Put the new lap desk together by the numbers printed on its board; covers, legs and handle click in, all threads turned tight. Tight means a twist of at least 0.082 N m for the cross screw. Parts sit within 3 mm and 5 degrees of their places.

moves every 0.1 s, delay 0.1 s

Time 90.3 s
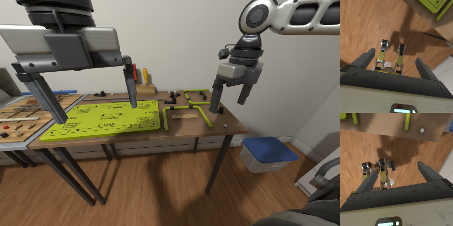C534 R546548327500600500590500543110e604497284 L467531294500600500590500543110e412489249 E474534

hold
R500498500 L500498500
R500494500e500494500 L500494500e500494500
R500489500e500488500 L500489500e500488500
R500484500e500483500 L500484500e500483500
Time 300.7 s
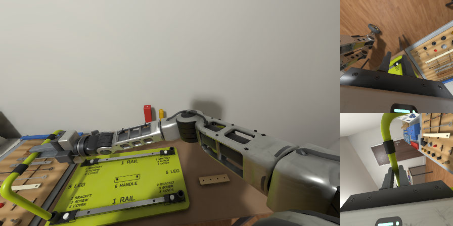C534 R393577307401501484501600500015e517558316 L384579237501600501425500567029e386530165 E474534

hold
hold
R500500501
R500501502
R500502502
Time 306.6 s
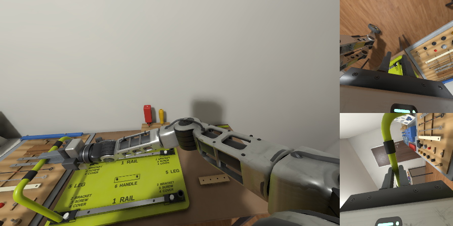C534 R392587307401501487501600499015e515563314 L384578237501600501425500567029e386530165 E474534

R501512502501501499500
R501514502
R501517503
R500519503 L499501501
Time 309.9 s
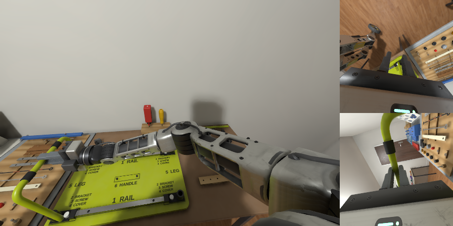C534 R391587307401495486495600499015e513565312 L384578237501600501425500567029e386530165 E474534

R500503502
R501505502
R500508502
R500511502
R500514502
R501517502
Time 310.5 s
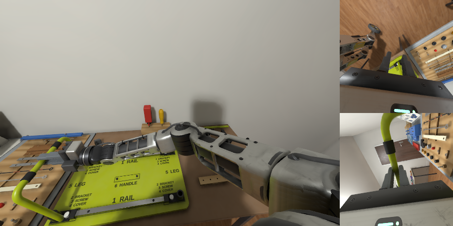C534 R391587307401494486494600499015e512565311 L384579238501600501425500567029e386530165 E474534

R502520502
R502523502
R502525502
R502527502
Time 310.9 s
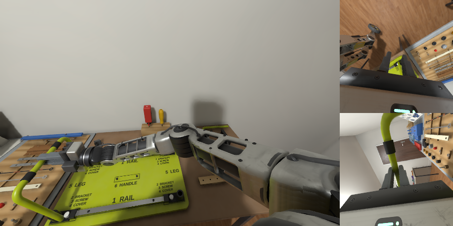C534 R390587307401491486491600499015e511566310 L384579238501600501425500567029e386530165 E475534

R502528502
R502529502
R503530502
hold
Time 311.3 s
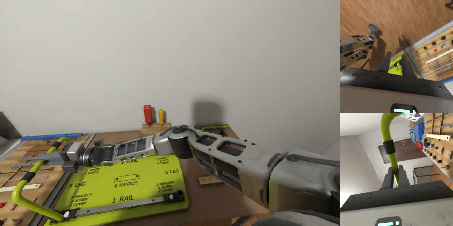C534 R390587307402489486489599499015e510567310 L384579238500600501425500567029e386530166 E474534

hold
hold
R503522502
R502515502
R502513502
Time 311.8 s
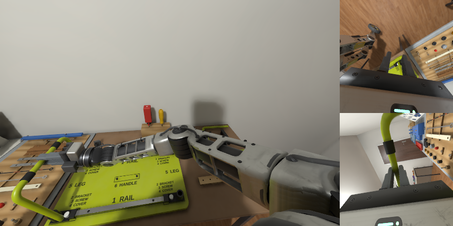C534 R390587307402490486490599499015e511567310 L384579238501600501425500567029e386530165 E474534

hold
hold
hold
R501511502
R501510502
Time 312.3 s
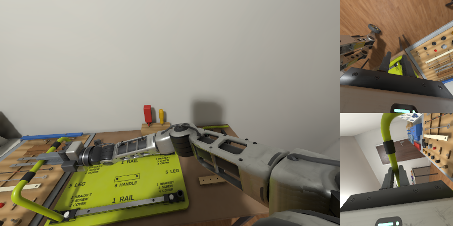C534 R390587307401492486492600499015e512566311 L384578237501600501425500567029e386530165 E474534

hold
hold
R502511502
R502513502500501497525
hold
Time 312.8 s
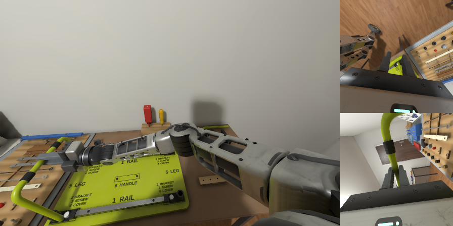C534 R390587307401493486493600499017e512566310 L384578237501600501425500567029e386530165 E474534

R500505502500500499500
hold
R502501500
R513501501
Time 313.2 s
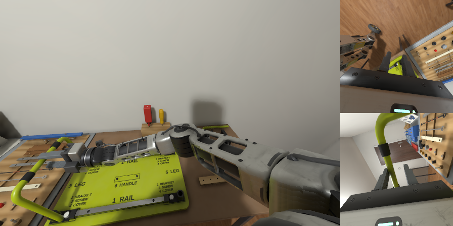C534 R391590307401495486495600499040e512566310 L384578237501600501425500567029e386530165 E474534

R527503504500501498500
R539508509503502491500
R548513513506503483500
R555519519507504480500
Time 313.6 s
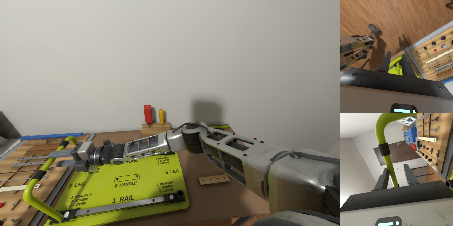C534 R404590310401503488503600502041e530568318 L384579238501600501425500567029e386530165 E474534

R559523523507505479500
R560524524507505479500
R559516521507504481500
R560513522507504482500
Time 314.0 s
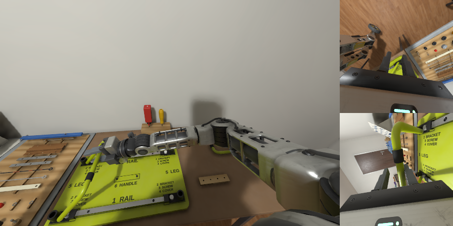C534 R426598317405530495529595510040e550568320 L384579237501600501425500567029e386530165 E475534

R560513523507504482500
R560514523506504482500
R560513523506504483500e537472498
R559512525506504484500
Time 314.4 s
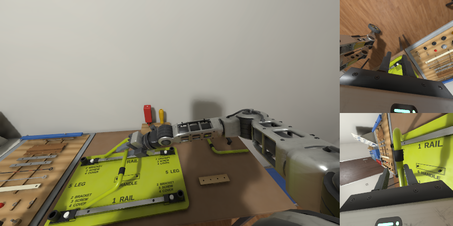C534 R452604327416554505554582516040e569559321 L384579237501600501425500567029e386530165 E474534

R559512527505503484500
R559512528505503485500
R558511528505504486500
R558511528505504486500e526485487
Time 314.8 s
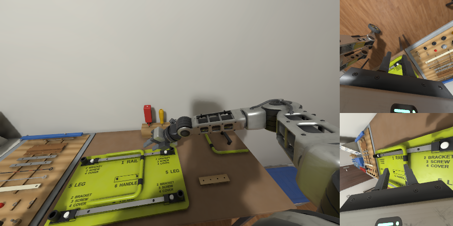C534 R478609339431571515573566519040e584549317 L384579237501600501425500567029e386530165 E475534

R559510529505503486500e523485487
R559509529505504486500
R558510528504504486500
R558510528504504486500
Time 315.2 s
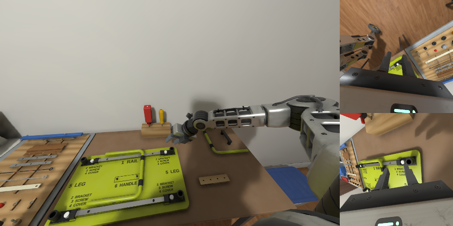C534 R507614353451583525587546519040e597543310 L384579237501600501425500567029e386530165 E475534

R558510529505504486500
R559509529505504486500
R559509528504504486500
R559509528504504486500
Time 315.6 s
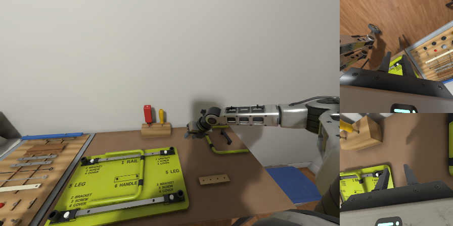C534 R530618364468589532595528516040e601542306 L384579237501600501425500567029e386530165 E475534

R558509528505503486500e504495497
R555510526505503486500e501497499
R548510523504503488500
R532515514502503491500
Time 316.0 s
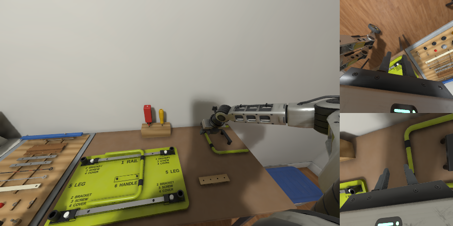C534 R555622376489591540599507513040e603541304 L384579237501600501425500567029e386530165 E474534

R515516508502502495500
R504511503
R501504500501500499500
hold
